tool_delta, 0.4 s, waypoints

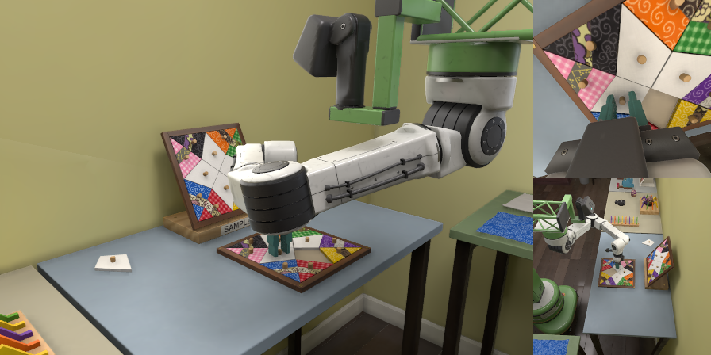R 32 422 912, 0 100 0, 84 0 54, 25. Base. Camera 1290, 0 26 97, 100 0 0

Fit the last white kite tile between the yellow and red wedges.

R499500470500500500500 B500500500
